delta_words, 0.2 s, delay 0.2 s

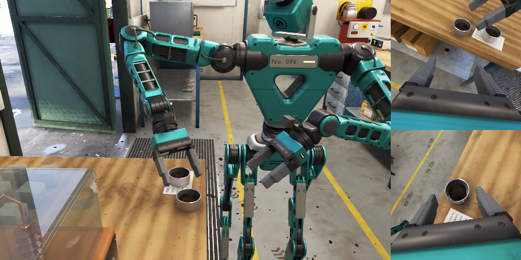R -29 439 708, 36 68 -64, -87 0 -49, 80. L 170 431 714, -77 61 -20, -25 0 97, 80. Camera 509, 0 40 92, 100 -1 0

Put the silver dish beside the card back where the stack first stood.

R right 15 down 31 near 30 tipaway 0 L right 0
